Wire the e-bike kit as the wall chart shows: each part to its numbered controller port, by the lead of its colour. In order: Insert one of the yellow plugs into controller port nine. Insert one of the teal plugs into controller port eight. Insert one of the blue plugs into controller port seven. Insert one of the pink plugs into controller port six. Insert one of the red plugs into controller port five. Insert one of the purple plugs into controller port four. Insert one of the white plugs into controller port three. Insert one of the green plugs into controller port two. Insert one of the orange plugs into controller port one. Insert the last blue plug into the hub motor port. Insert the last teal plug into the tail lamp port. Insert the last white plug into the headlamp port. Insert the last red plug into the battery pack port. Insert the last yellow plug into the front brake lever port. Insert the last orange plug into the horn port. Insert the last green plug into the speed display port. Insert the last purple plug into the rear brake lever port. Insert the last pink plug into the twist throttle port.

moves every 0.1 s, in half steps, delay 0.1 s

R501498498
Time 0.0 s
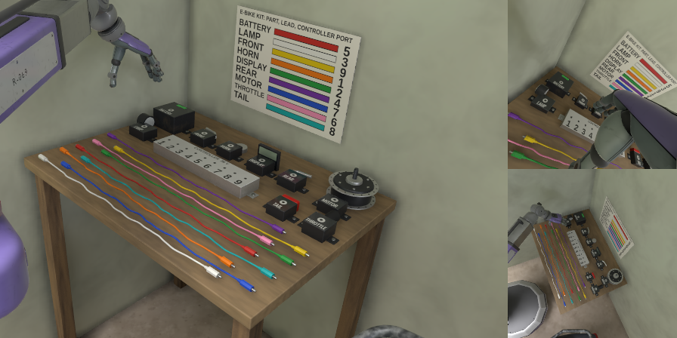C529 R434602551500600500575500566093t515490622i521603619m504605623r487605619l472601598e414554505

Rm500499500
Ri498500500m500485501r500493502l500498501
Ri496500500m500461494r500464501l501481507
Ri495500500m501442477r501442485l504457503
Rm502449466r503439464l509440482
Rm502471471r504462462l509452467
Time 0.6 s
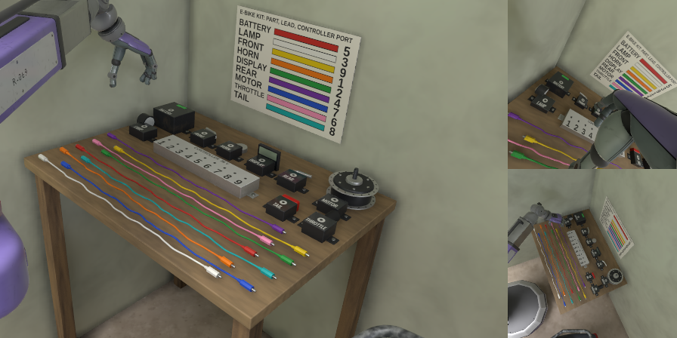C529 R434602551500600500575500566074t515490622i517603619m505555611r487558615l474570605e414554505

Rm501490484r503484472
Rm501497493r501497491l502495487
Rr500499497l502499498
R501492498r500499498l501499498
R501478498e500480500
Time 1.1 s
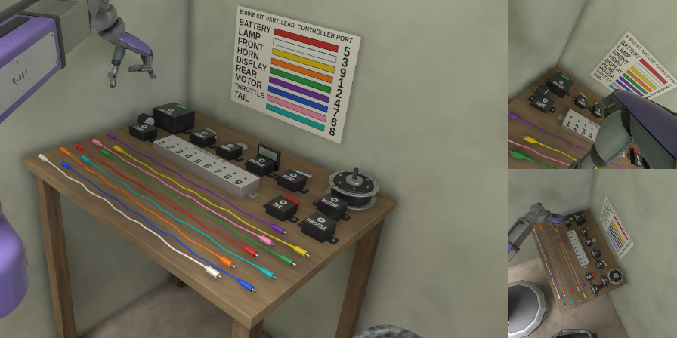C529 R434601551500600500575500566065t515490622i516603619m506536587r491532582l481533574e414554505

R501462498e500464500
R501452496l501500498e500456500
R501456496r500500499e500460500
R501468498e499470502
hold
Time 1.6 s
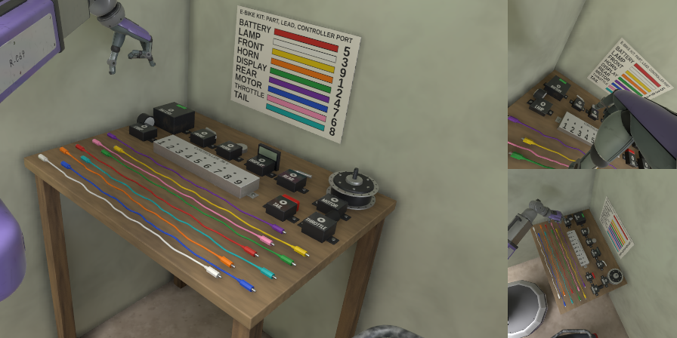C529 R434592551500600500575500566065t515490622i516603619m507536586r491531579l482533571e414545505

Rr500500499
hold
hold
hold
R512500470503516511500t500503500i499498501
R524502445503532522500t500507500i499495502
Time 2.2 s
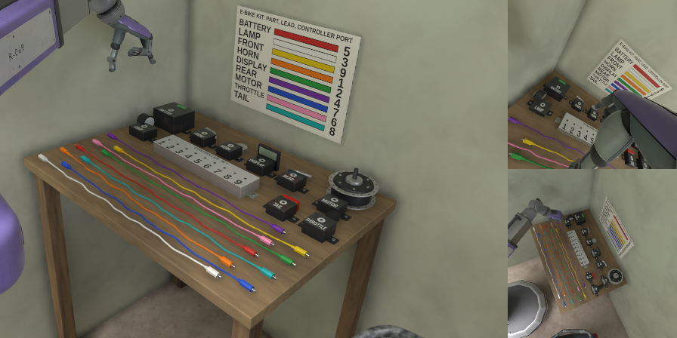C529 R434592551500600500575500566065t515490622i516603619m507536586r491531579l482533570e414544505

R529502436505544531500t500509500i499492502
R526502445504548533500t500510500i500490503
R524504451504552535500t500511500i500490502
R524504451503552537500t500511500i500492502
R523504449505552537500t500510500i500492501
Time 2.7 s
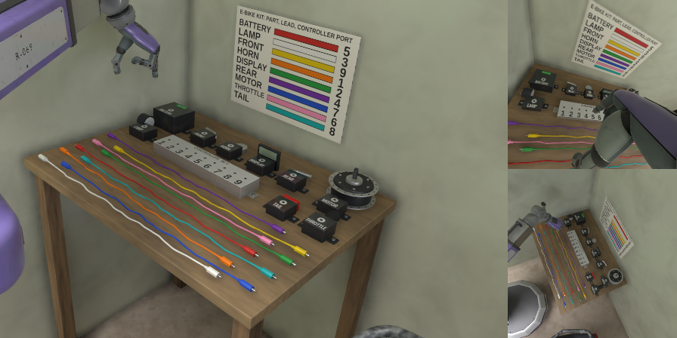C529 R440593539477597508591519536046t515503622i515592622m507536586r491531579l482533570e423542496

R523504449505552535500t500508500i500491501
R521504448504550535500t500506500i500490501
R520504450504550535500t500505500i500489500
R521504448504550535500t500505500i500490500
R521504448504550535500t500505500
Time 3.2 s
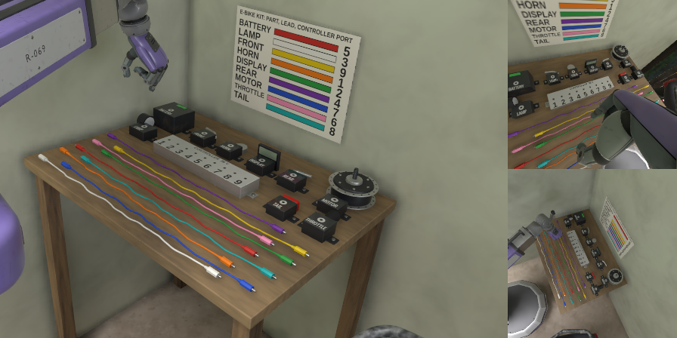C529 R444594527455585528588548495027t515515622i515577623m507536586r491531579l482533570e435542486

R521504448505550537500t500506500i500494500
R521506448505550535500t500507500i500493500
R520506445503542528500t500507500
R520504445501530521500t500504500
R514502463500516513500t500505500
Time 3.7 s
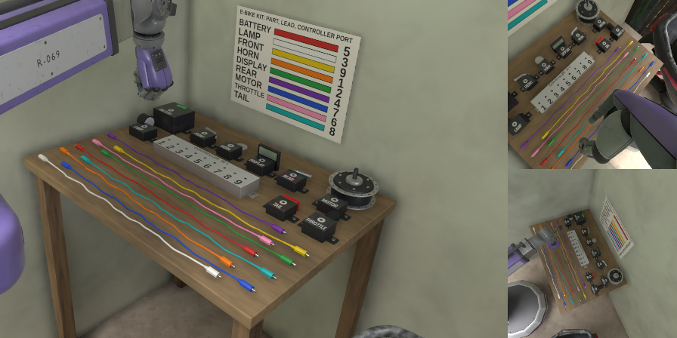C529 R449595515450569553561571465012t515524622i515566623m507536586r491531579l482533570e445544473

Rt500501500i500498500
Rt500508498i501492499m500500499r500500498l501500499
R501498498500500500500t500502500i500501500m500500501r500500499l500500501
Rt500502500i500503500m500500501l500500501
B501503500
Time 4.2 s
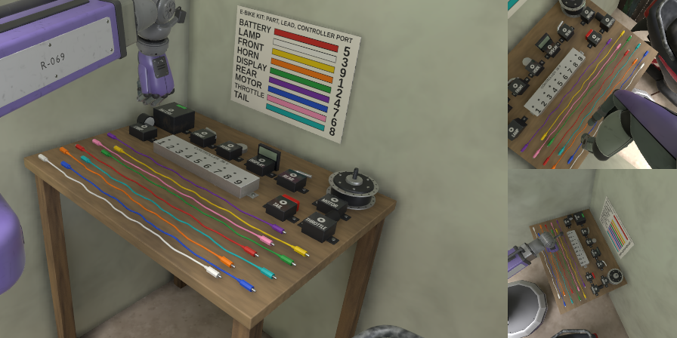C529 R451595511450566556554575461002t515531621i516561622m507536586r491531578l482532570e447545468

B502512500
B505525500
B507538500
B509548500
B511555500
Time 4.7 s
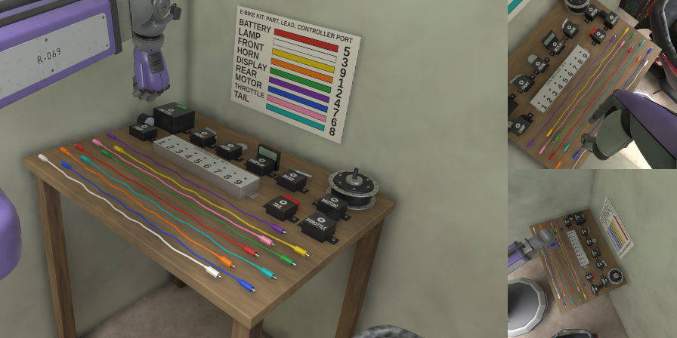C529 R446595519450565557554575461005t515530622i516565622m507536587r491531578l482532570e443545476

B512561500
B512563500
B512562500
B511557501
B509550501
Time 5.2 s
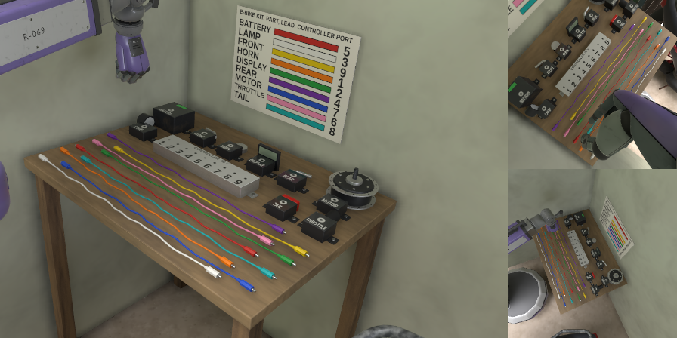C529 R428595550450566556554575461005t515530622i516565622m507536587r491531578l482532570e423545509

B507540500
B506529500
B503515500
hold
hold
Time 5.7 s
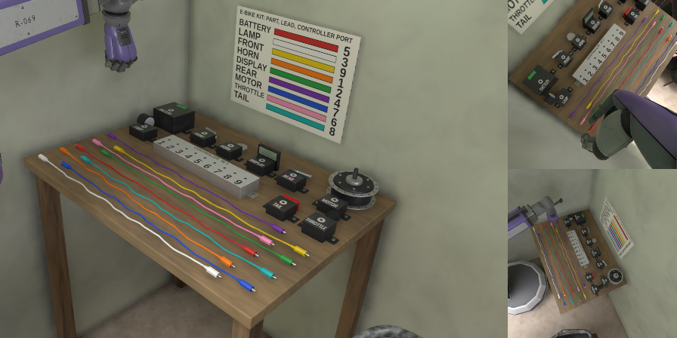C529 R420596564450566556554575461005t515530622i516565622m507536587r491531578l482532570e417545520

hold
hold
hold
hold
hold
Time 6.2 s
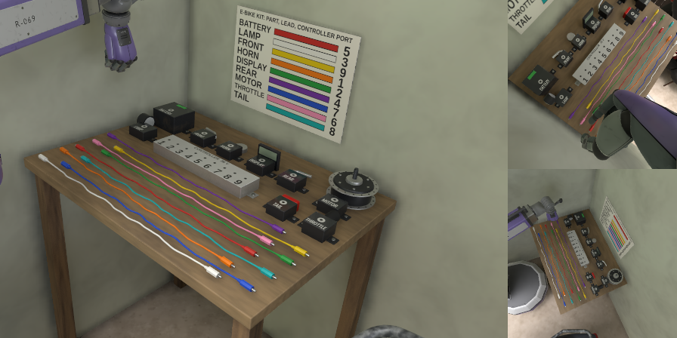C529 R420595563450566556554575461005t515530622i516565622m507536587r491531578l482532570e417545521

hold
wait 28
R506530496493510510500t500501500i499503501
R509560492483520522500t500504500i499502501
R511570491476528530500t500505500i500498500
R511558491472530535500t500505500i501495500
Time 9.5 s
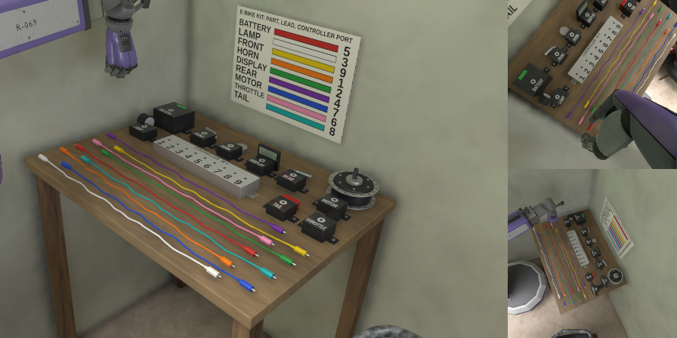C529 R420601563449565556546576453005t515531622i515568623m507536587r491531578l482532570e419549523

R509552492469532536500t500504500i501495499
R509552492469534536500i501496499
R509554492469534536500i500498500
R509552492469532538500i500499500
R508552494469532538500i500501500
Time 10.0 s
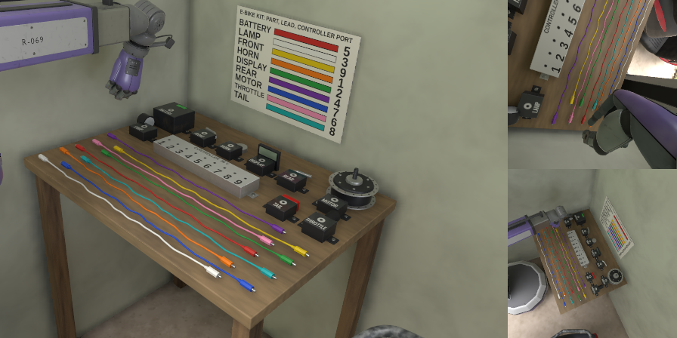C529 R422616561445563555505568427000t515537622i516561622m507536587r491531578l482532570e433563531

R508554494469534536500t501512496i501493499m500500498r500500498l501500499
R508554494469534536500t499500500i499504501m499500500r500500499l501500500
R507554492469532536500t499498500i499501500
R506552494471532537500t499496501i499501500l500500501
R506554494471534537500t500503499i500496499
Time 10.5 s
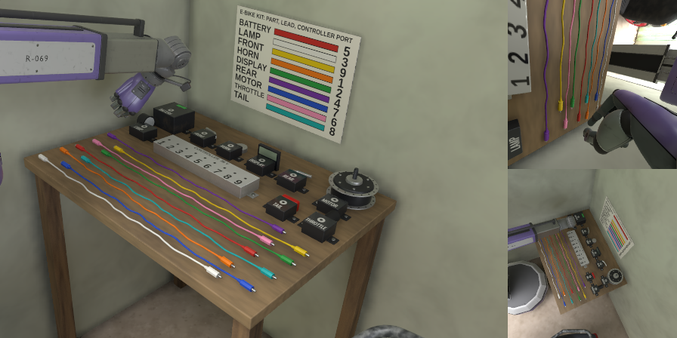C529 R424630560441559555463541417000t515539622i516562622m506536587r491531578l482532570e447581535

R506554494471534537500t502520491i503480494m501499497r500499497l501500498
R504554493472532535500t505533481i506467485m501498496r500499496l502499496
R504554495479522527500t499495502i499506501m501500500r500500501l500500501
R501550496486514517500t499494502i499505501m500500501r500501502l500501503
R501532496t499493502i499506501l500501502
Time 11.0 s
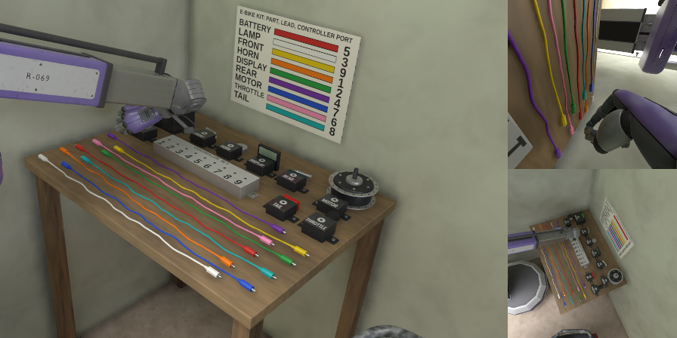C529 R425644559439555558434506425000t516543620i517553620m506536586r492530576l482531568e457603534

R501512498499502502500l500501501
R501500498
R499498497500500500500t500500501
Rt500501500
Rt500501500i500499500
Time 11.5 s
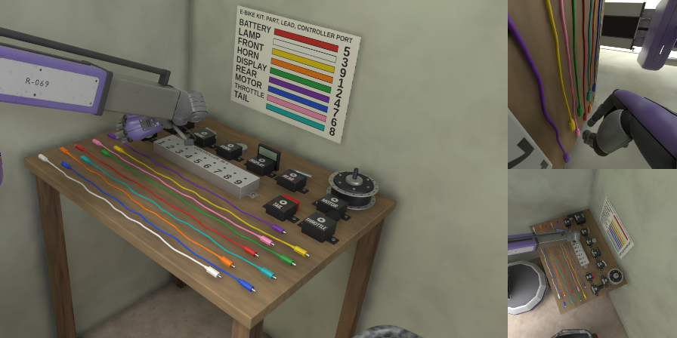C529 R425648559439554558432502427000t515536622i516559621m506537587r492532578l482532570e458608534

hold
hold
hold
hold
R501498498
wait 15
R506516496490500491500
R508536494483500482500
R506542496486500485500
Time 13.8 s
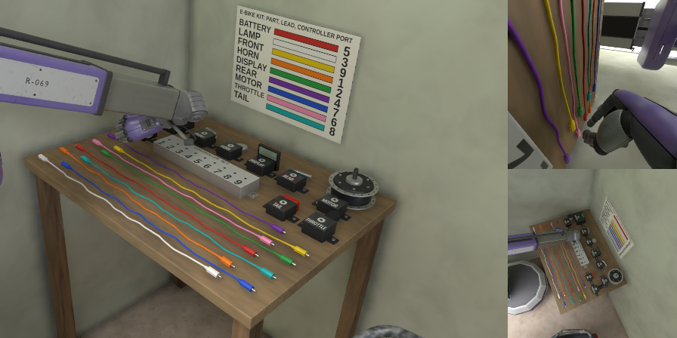C529 R426651559441559556432502427000t515537622i516558621m506536587r492532578l482532570e457609535

R501536496
R501524496
R501514498
R501506498
hold
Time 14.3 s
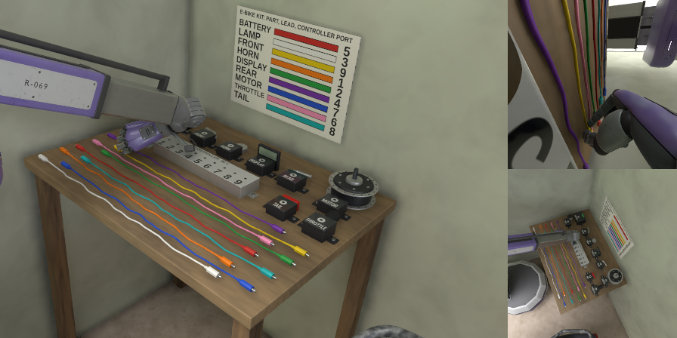C529 R426658559444564553432501427000t515537622i516558621m506536587r492532578l482532570e457613536

Ri500501500
hold
hold
hold
R501496498t501492500i499508501
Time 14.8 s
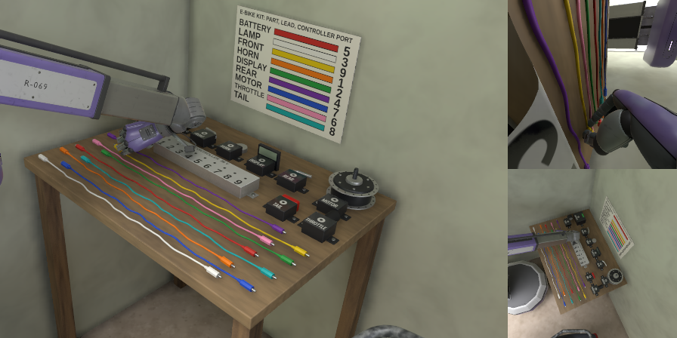C529 R426658558444564553432502427000t515537622i516558621m506536587r492532578l482532570e457613536

Rt501490500i499510501
Rt500492500i499508501
R498496499t500498500i500501501
R488496505
R479496512i500498500
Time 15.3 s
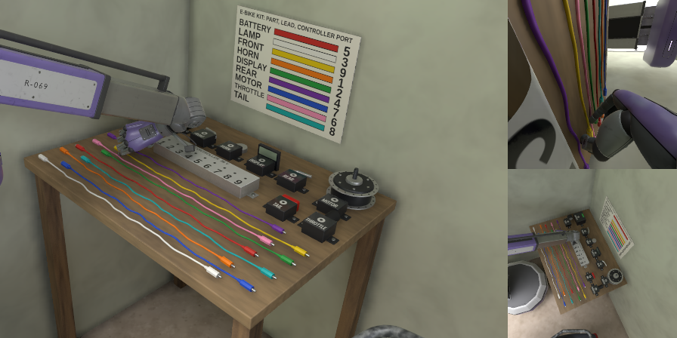C529 R426658559444564553432502427008t515528622i515567622m506536587r492532578l482532570e457613536

R474498517t500501500
R474498517
R482502509
R493506502
hold
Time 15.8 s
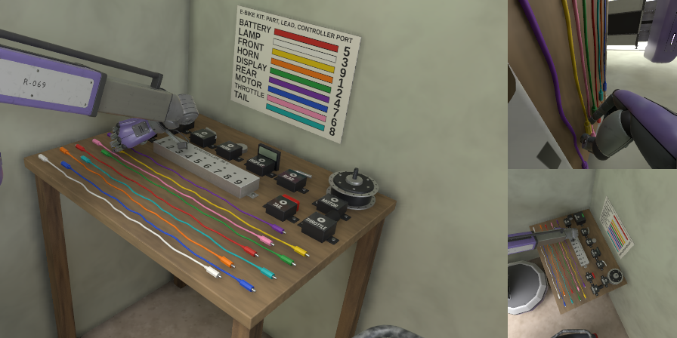C529 R421658562444564553432502427006t515530622i515565622m506536587r492532578l482533570e452613539

hold
hold
Rt501502500i500502500
R500500500t501505500i500499500
hold
Rt501505500i500499500
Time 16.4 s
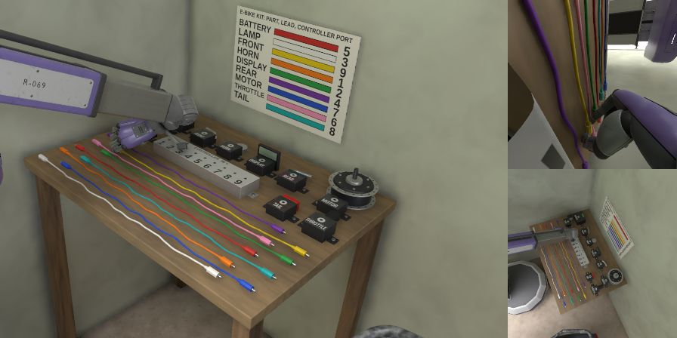C529 R421658562444564553432501427004t514532622i515565623m506536587r492532578l482533570e452613539

R499498497t501505500i501498500
Ri500498500
Rt501505500
Rt501505500i501496499
Rt501503499i501495499
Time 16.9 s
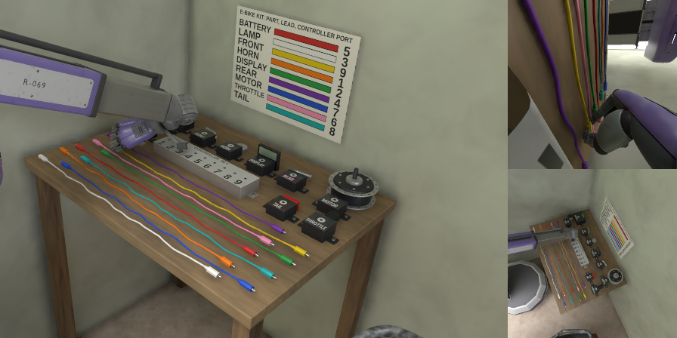C529 R421658562444564553432502427000t514537623i516563622m506536587r492532578l482533570e452613539

Rt501505498
R501498496t502512494i501488497m500498496r500499496l501499498
Rt503515494i502486497l502499496
Rt501509496i501492498m500498496r500499496
Rt501508497m500498496r500499496l502500496
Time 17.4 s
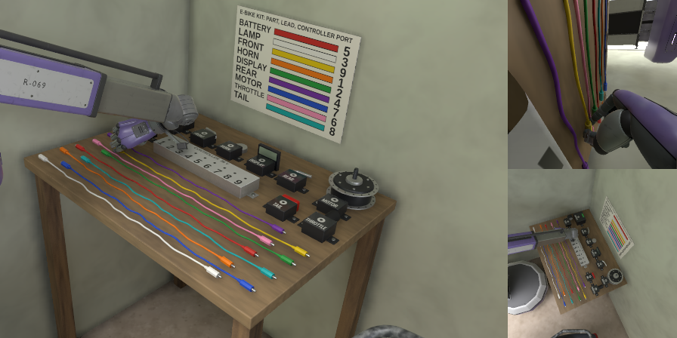C529 R421658562444564553432502427000t515538622i516561622m506535584r492531575l483531567e452613539

Rm500498496r500499496l501499496
R501488498501500498500t501509497m501498496r500499496l501499496
R501472496503502497500m501499496r500499496l501499496
R506450494507500492500m501499496r500499496l501500496
R512432489509500484500m500499496r500499496
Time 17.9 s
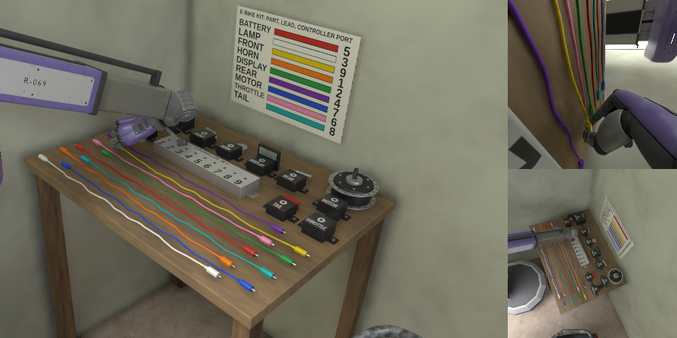C529 R421655562446564554431504427000t515538622i516561622m507533579r492529570l484530561e452610538

R522420484509498471500m500499496r500499496l500500498
R533416477508494456500m500499496r500500496l500500498
R542420474505492445500t501511496i501491498m500499496
R550426470504492440500t501513495i502489497m500500496r500500497
R557432466504492440500t501515494i502487497r500500497
